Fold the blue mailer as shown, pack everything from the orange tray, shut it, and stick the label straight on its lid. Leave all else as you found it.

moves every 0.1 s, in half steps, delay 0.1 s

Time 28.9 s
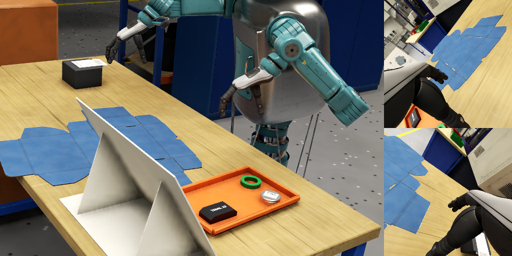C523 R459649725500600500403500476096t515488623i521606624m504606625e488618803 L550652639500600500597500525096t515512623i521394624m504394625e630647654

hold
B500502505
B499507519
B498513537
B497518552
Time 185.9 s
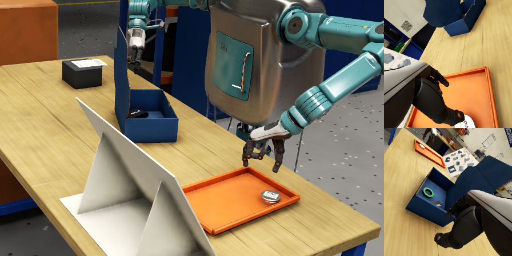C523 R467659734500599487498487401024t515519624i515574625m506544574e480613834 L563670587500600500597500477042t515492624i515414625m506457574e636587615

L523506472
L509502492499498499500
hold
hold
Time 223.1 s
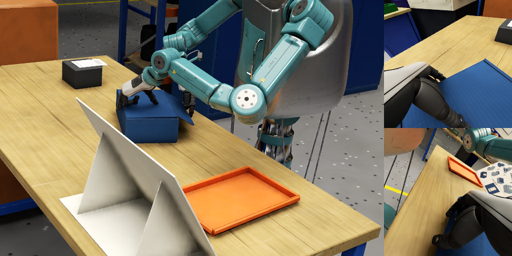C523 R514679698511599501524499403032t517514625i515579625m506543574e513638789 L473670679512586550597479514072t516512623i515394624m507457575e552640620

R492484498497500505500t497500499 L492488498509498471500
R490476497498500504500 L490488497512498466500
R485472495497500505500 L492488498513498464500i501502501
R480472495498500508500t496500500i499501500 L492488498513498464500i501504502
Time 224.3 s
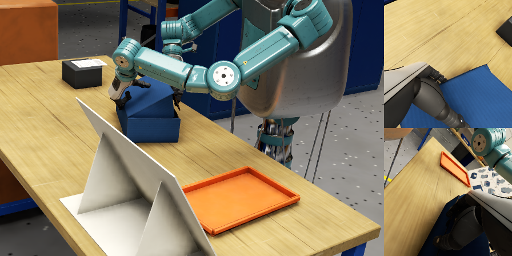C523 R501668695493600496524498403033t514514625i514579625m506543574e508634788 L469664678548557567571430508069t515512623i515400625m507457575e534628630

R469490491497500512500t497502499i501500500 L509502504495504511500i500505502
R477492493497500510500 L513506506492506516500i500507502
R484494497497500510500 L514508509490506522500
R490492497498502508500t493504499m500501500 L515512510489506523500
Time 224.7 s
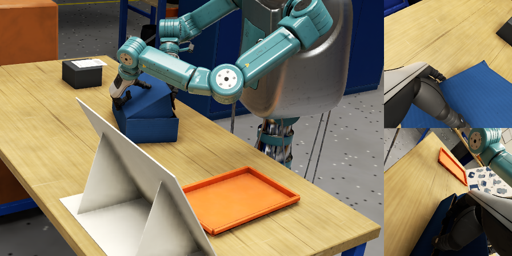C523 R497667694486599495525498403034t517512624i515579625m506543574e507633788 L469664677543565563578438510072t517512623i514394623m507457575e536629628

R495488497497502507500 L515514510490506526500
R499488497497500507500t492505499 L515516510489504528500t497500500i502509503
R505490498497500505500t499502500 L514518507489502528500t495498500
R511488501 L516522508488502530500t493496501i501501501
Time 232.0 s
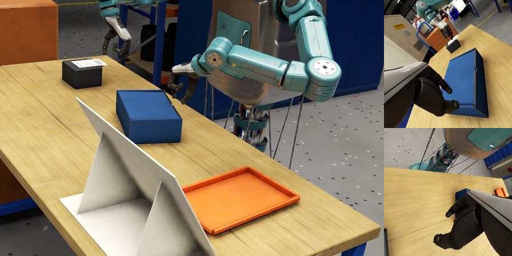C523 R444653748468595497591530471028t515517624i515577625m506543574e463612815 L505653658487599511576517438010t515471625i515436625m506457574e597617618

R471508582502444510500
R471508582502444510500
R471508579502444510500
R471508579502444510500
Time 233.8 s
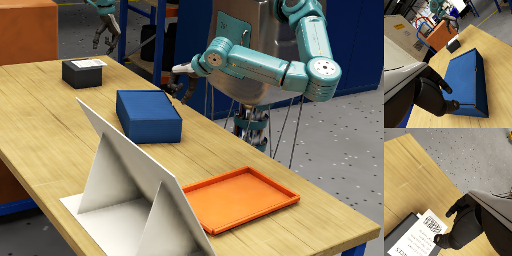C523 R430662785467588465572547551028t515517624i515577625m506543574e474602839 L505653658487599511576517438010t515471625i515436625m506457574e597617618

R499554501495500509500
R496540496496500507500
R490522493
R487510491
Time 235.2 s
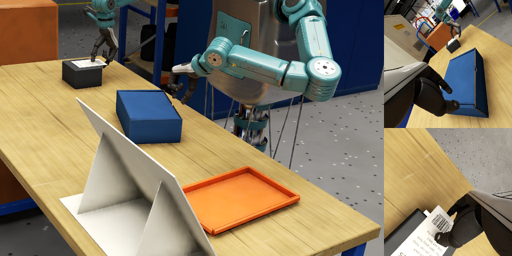C523 R428671783462585463569553549022t515521624i515573625m506543574e475604839 L505653658487599511576517438010t515471625i515436625m506457574e597617618

R500482500i500495500
R497482497501500496500t500504500i500495500
R496484496503500494500t500504500i500495500
R493488493504500493500t500504500i500495500
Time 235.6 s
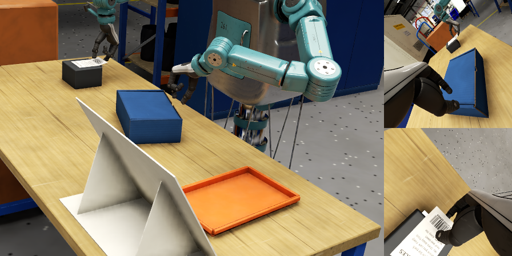C523 R428667784463585463570552549015t515525624i516568625m506543574e474603839 L505653658487599511576517438010t515471625i515436625m506457574e597617618

R491490495507500493500t500504500i500495500
R493492496505500494500t500504500i500495500
R497494497504500496500t499504500i500495500
R503500500t499504500i500495500
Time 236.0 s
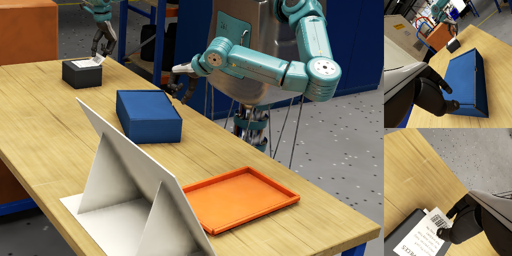C523 R426665783467588466572547551007t516530624i516562626m506543574e472605835 L505653658487599511576517438010t515471625i515436625m506457574e597617618

R503502503t500504500i501495500
R504504504t500505500i501494500
Rt500505500i500494500
R504502501t500505500i500495500
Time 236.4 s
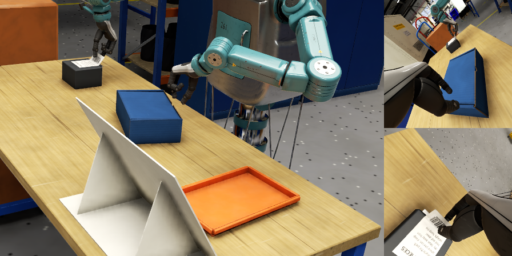C523 R427665783468589467573545552000t515536624i516555626m506543574e472605835 L505653658487599511576517438010t515471625i515436625m506457574e597617618

Rt500505500
Rt500505500
Rt501510496i502489496m500500499
Rt502520491i504479491m500500497
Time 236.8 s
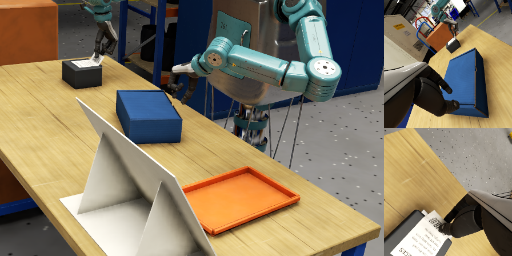C523 R428666783468589467573546552000t515539625i517551626m506543574e472605836 L505653658487599511576517438010t515471625i515436625m506457574e597617618

Rt504528485i506472485
Ri505474486m500500497
R499496501t503531486i505473485m500500497
R497488500497500503500m500500497
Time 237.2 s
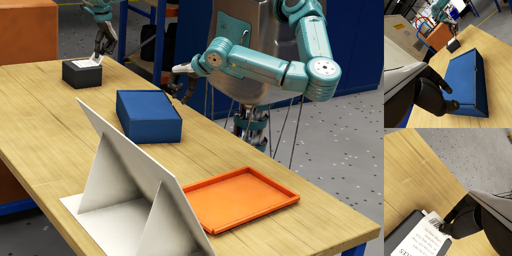C523 R428666783468589467573546552000t515540624i517548625m506543571e472605836 L505653658487599511576517438010t515471625i515436625m506457574e597617618

R494478497496500504500i505473485m500500497
R493470496496500507500
R490464493495500509500t504529486m500500497
R487458493493500507500e500478508
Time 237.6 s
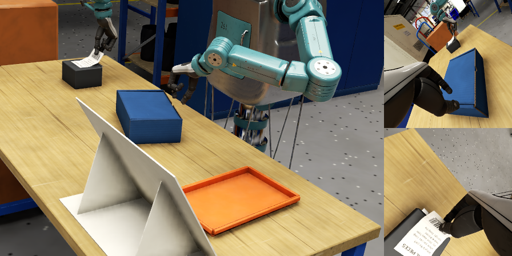C523 R427662783465587465571549550000t515541624i517549625m506543567e473603837 L505653658487599511576517438010t515471625i515436625m506457574e597617618

R484448491496500504500m500500497
R480440487
R482436484
R490436491m500501499
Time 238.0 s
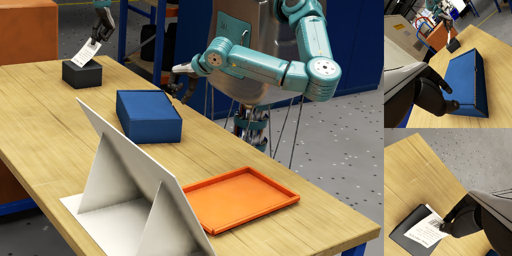C523 R423651781462585463569553549000t515541624i517549625m506543564e471600836 L505653658487599511576517438010t515471625i515436625m506457574e597617618

R497450497
R499474501
hold
hold
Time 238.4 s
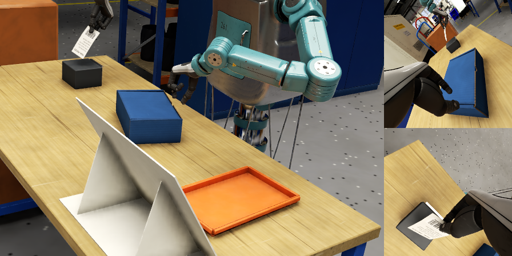C523 R422641780462585463569553549000t515541624i517549625m506544563e469598834 L505653658487599511576517438010t515471625i515436625m506457574e597617618

hold
R511500483500502500500 L490502505503502503500
R521500462500506497500 L476504511506502505500
R538500435500510494500 L460508520507504510500
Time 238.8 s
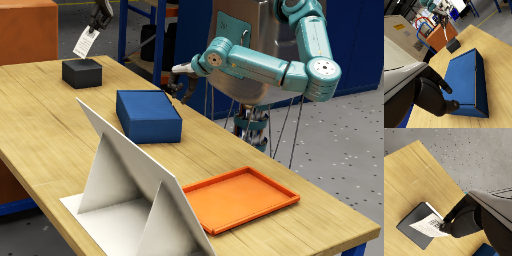C523 R423641777462585463570553548000t515541624i517549625m506544563e468599833 L504653658486598512576519437010t515471625i515436625m506457574e595618619

R550498416500512494500e474510454 L445510528512506514500
R558498404498514493500e471506446 L436510531513508515500
R558498401500514492500e469500442 L438510529513508515500
R558498401500514492500e470500435 L451508523509506514500
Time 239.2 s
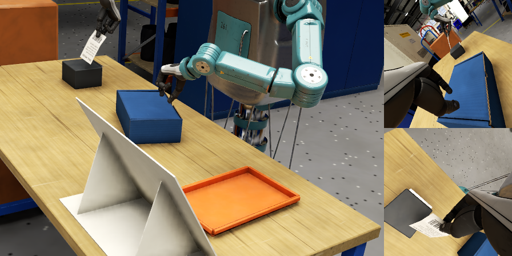C523 R432641763462586466575550542000t515541624i517549625m506544563e464601825 L494655663479596520571529436010t515471625i515436625m506457574e588624622

R557498403500514492500e473506429 L468506514507502510500
R558498404498514493500e476502426 L485504508
R557500406498514493500e479496426 L494502503501500501500
R554500409500514492500t506529486m500501499e483500424
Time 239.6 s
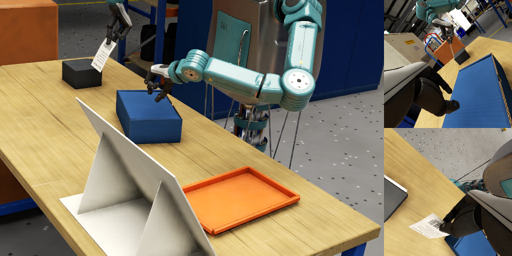C523 R444640742464588470582546534000t515541624i517549625m506544563e458601811 L486656667473593526567537436010t515471625i515436625m506457574e583628625

R553504410500514492500e488508421
R553504413498514493500
R552504414498514493500
R550506416500512494500
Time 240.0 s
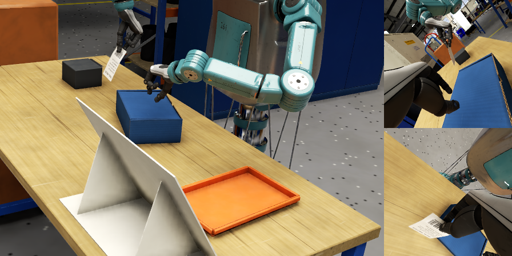C523 R456641723465590473587541526000t515541624i517549625m506545562e456602794 L486656667473593526567537436010t515471625i515436625m506457574e583629625

R549506417500512494500
R549504417498512493500
R550506416498512493500
R550506416500512494500
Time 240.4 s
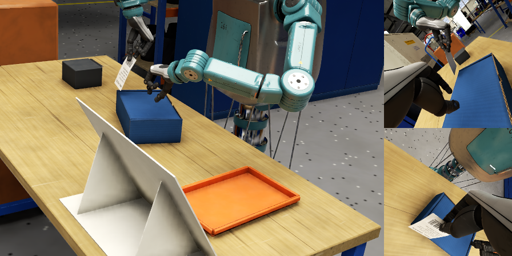C523 R466642706467592477591537517000t515541624i517549625m506545562e457604777 L486656667473593526567537436010t515471625i515436625m506457574e583628625

R548506422500512494500
R539504438498510496500
R525502458497506497500
R512500478
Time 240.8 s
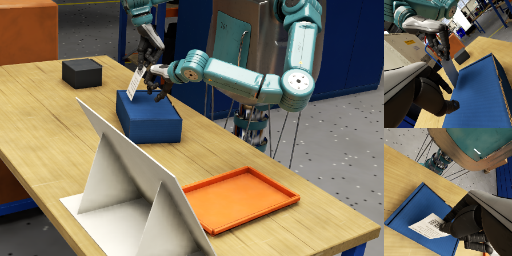C523 R476643690469593480594533510000t515541624i517549625m506545562e462605762 L486656667473593526567537436010t515471625i515436625m506457574e583628625

hold
hold
hold
R500502500
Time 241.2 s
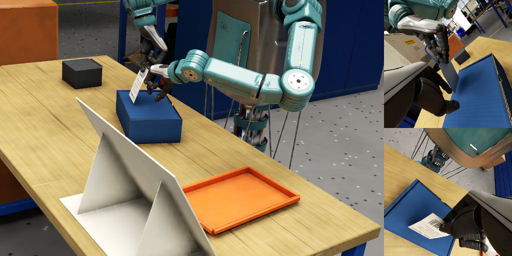C523 R477643688469593479594533509000t515541624i517549625m506545562e463605760 L486656667473593526567537436010t515471625i515436625m506457574e583629625

R499506499 L499500501
R497508497500502503500
R497510497 L496500502500502500500
R501512499 L494500503
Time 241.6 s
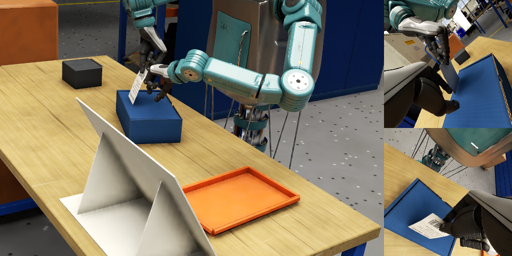C523 R477645687468592479594534508000t515541624i517549625m506545562e463605760 L486656667473593526567537436010t515471625i515436625m506457574e583629625

R504514501500502500500 L493502507
R511514502501502499500 L489502512
R517516505503500494500 L486502515
R524518506502500491500t507530485 L482502516
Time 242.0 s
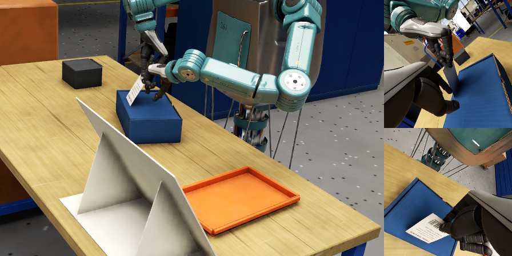C523 R479647688469593480594533507000t515541624i517549625m506545562e464607760 L484656669473593526567537436010t515471625i515436625m506457574e581629626

R524522506502500491500e503512506 L477504522
R523530508502500491500 L466504534
R523536508502500491500 L456506541
R521540506502500491500 L456512541
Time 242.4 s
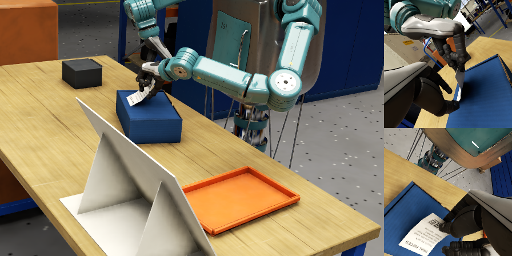C523 R484653689474595482596527508000t515541624i517549625m506545562e464610761 L478657675473593526567537436010t515471625i515436625m506457574e575631628

R517536505 L460518537
R514532505500500497500 L470524530
R510524504 L480528522
R504514501 L489528512
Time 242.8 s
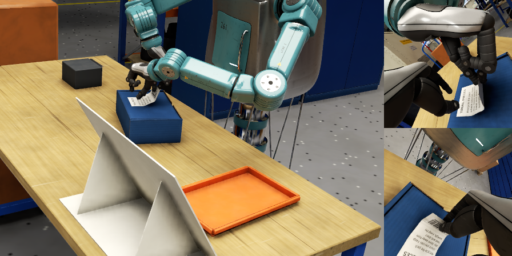C523 R487660690478596482597524508000t515541624i517549625m506545562e466614762 L471661682473593526567537435010t515471625i515436625m506457574e566633634

L497528503
L500522500
R500500500 L500516500
hold
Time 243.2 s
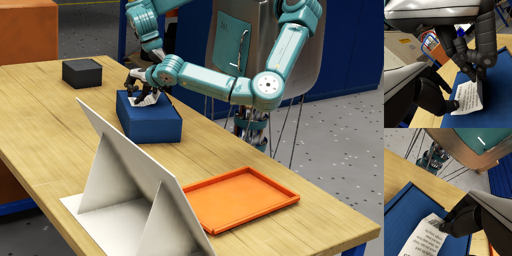C523 R488661690478596482597524508000t515541624i517549625m506545562e466615762 L470665683473593526567538436009t515470624i515436625m506457574e566635636

hold
hold
Rt504516494i502486494
R500500500t500499500i500499500 Lt499503500
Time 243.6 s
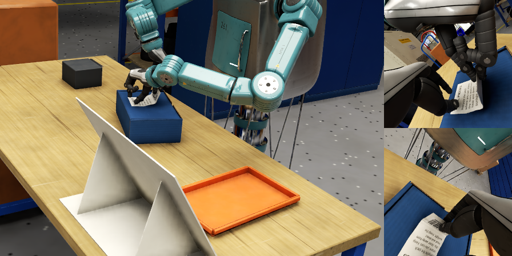C523 R488661690478596482597524508000t515541624i518549625m506545562e466615762 L470666683473593526567537436007t516469624i515436625m506457574e566635636

Ri499501500 Lt499504501
Rt499498500i498501500
Ri499503500 Lt499505501
Rt500499500i499504501
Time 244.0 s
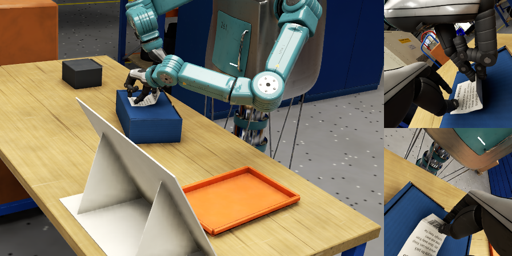C523 R488661690478596482597524508000t515537625i517550625m506545562e466615762 L470666683473593526567537436007t516468624i515436625m506457574e566635636

Rt500493500i498513500m500499504 Lt498506501
Rt501486499i498521499m500499506
Rt500489499i497525497m500500506 Lt498507501
Rt500496500i498519497m500500503 Lt498507502
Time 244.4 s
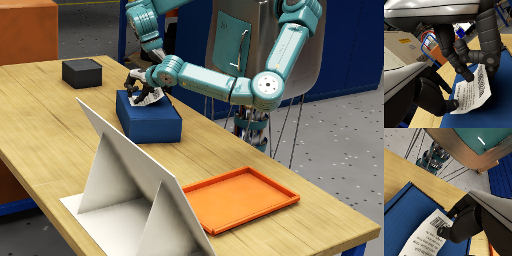C523 R488661690478596482597524508011t515528624i516564625m506544567e466615762 L470666683473593526567537436007t515469624i515436625m506457574e566635636

Ri500501500m500498504
Ri501493502m500499505 Lt498507502
Ri501491502 Lt498508501
hold
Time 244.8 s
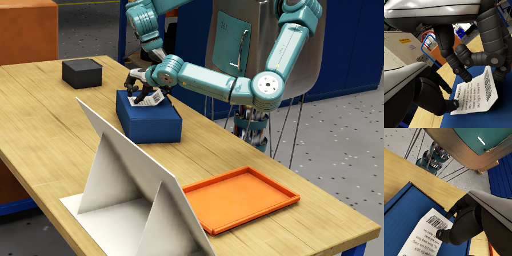C523 R488661690478596482597524508015t515527625i515571625m506543572e466615762 L470666683473593526567538436008t515469624i515436625m506457574e566635636

Rm500500501
Rm500500501 Lt498509501
Lt498509502
R500498500
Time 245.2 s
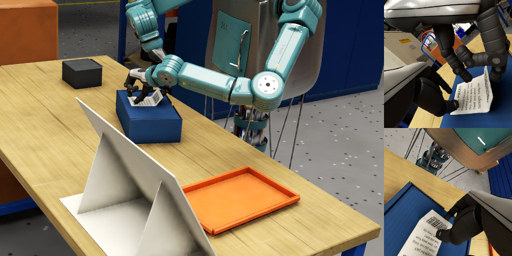C523 R488661690478596482597524508013t515527625i515567625m506543574e466615762 L469666683473593526567538436008t515470624i515436625m506457574e566635636

R504492501
R509480502
R511470502
R513464504 Lt499509501
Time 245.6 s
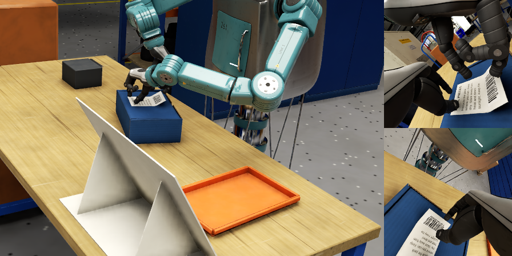C523 R489658691478596482597524508013t515527625i515567625m506543574e466615762 L469665683473593526567538436008t515470624i515436625m506457574e566635636

R511468502501502499500 L503506497t499510501
R504478501501506496500 L501496499
R496488499502512491500 L503484497
R490498499502516489500 L503472494t499507501
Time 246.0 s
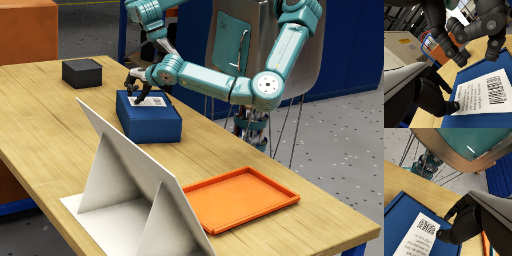C523 R491653691479596483597522505013t515527625i515567625m506543574e465613762 L470665683473593526567537436014t514475625i515436625m506457574e566635636

R486508498502520486500 L514466485t500498500
R483518498504524484500 L529468472t501493499
R483524498505524483500 L544470459t501493499
R486528498504522484500 L550472451t501495499
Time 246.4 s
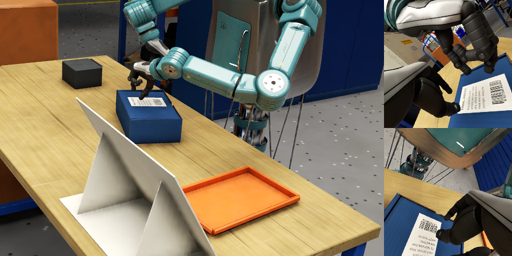C523 R488655691487598488599512491013t515527625i515567625m506543574e465615764 L474658679473593526567537436013t515474625i515436625m506457574e568633633

R487530499502520486500 L554472447
R489532500501516490500 L557472444
R493532499501510493500 L550476451
R496530499501506496500 L534484466
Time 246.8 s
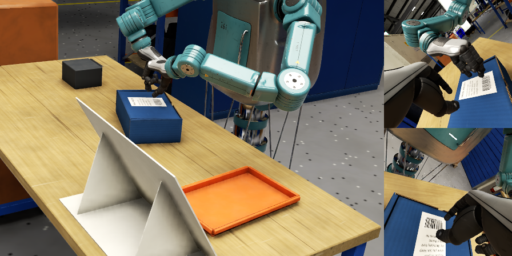C523 R486662691495600492597503477013t515527625i515567625m506543574e467620767 L486652667473593526567537436010t515471624i515436625m506457574e583627625

R499530499501504499500 L518492484
R497530500500502500500
R500520500
R500508500
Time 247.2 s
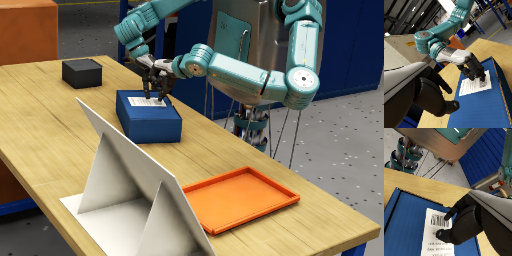C523 R486667691496600492597502476013t515527625i515567625m506543574e468622767 L489651665473593526567537436010t515471624i515436625m506457574e585626624

R500490500
R500472500e489482500
R492460512
R480458536
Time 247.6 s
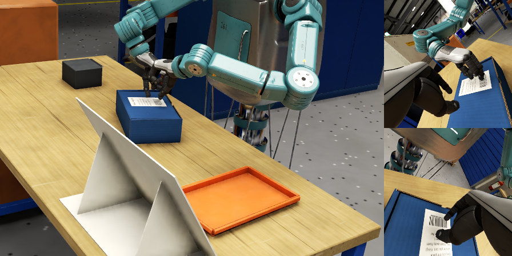C523 R486664691496600492597502476013t515527625i515567625m506543574e467621767 L489651664473593526567537436010t515471624i515436625m506457574e585626624

R467460562
R455462584
R450466595
R447468598
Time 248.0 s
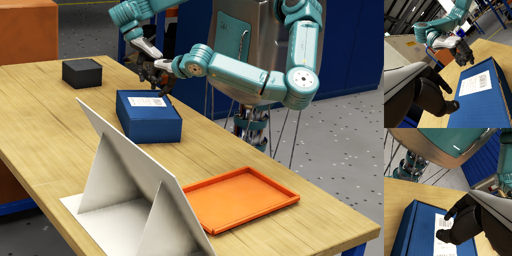C523 R478655705496600491597502476013t515527625i515567625m506543574e462618778 L488651665473593526567537436010t515471624i515436625m506457574e585626624

R455470587
R465476568
R478486542
R489494517
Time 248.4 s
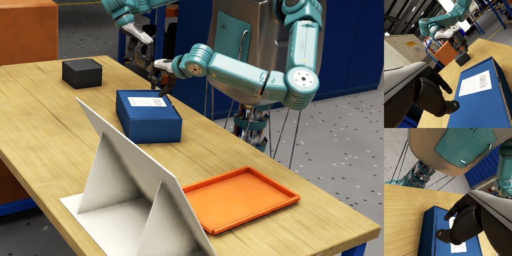C523 R469650721496600491597502476013t515527625i515567625m506543574e460615794 L489651665473593526567537436010t515471624i515436625m506457574e585626624

hold
hold
R500498503t500497499i500503500 L507496490t500503500i500496500
R498496509t500492499i500508500 L513492480t500509500i500490500
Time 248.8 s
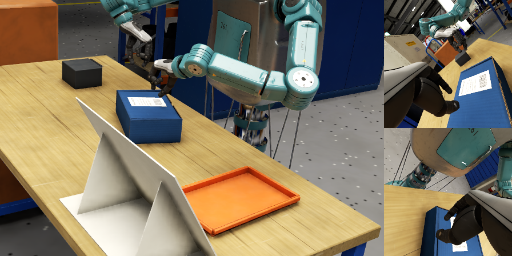C523 R469649722496600492597502476013t515527625i515567625m506543574e460614796 L489651664473593526567537436010t515471624i515436625m506457574e585626624

R494490516t500486500i500513500 L524486465t500514500i500485500e526478486
R492486523t500486500i500514500 L531484455t500516500i500484500
R493482529t500490500 L533480449i500489500
R493482531 L536482449
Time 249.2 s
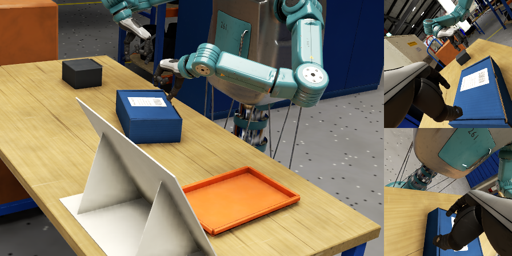C523 R468647726496600492597502476035t515513624i515582625m506543574e460613799 L494648657473593526567537436034t515487624i515419625m506457574e590623621

R491480533 L536482449
R490480532 L535482450
R491480530 L533480449
R491484527 L532480451
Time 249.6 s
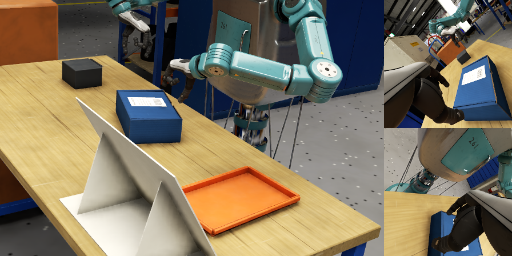C523 R466643733496600492597502476039t515509624i515584625m506543574e460611804 L501644646473593526567537436039t515490624i515416625m506457574e597618619

R494488521e499486518 L527484459
R496492513 L520490472
L509496487
L503498494
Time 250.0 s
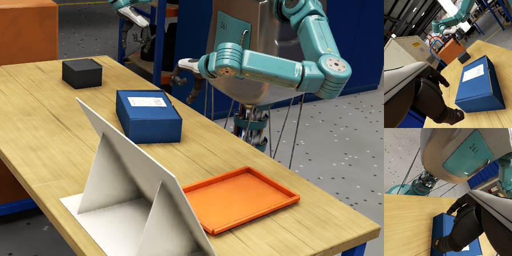C523 R465641737496600492597502476039t515509624i515584625m506543574e460608808 L506641639473593526567537436039t515490624i515416625m506457574e602614618

hold
hold
hold
hold
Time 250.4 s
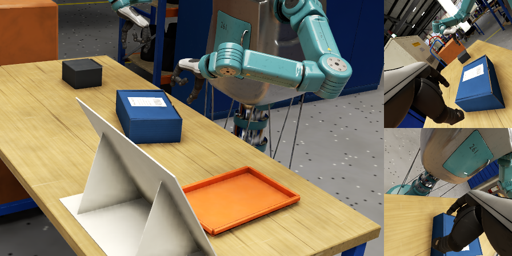C523 R465641737496600492597502476039t515509624i515584625m506543574e460608808 L506641638473593526567537436039t515490624i515416625m506457574e603614618

hold
hold
hold
hold
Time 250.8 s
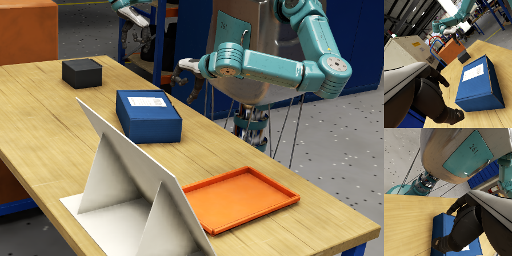C523 R465641737496600492597502476039t515509624i515584625m506543574e460608808 L506641638473593526567537436039t515490624i515416625m506457574e603614618

done
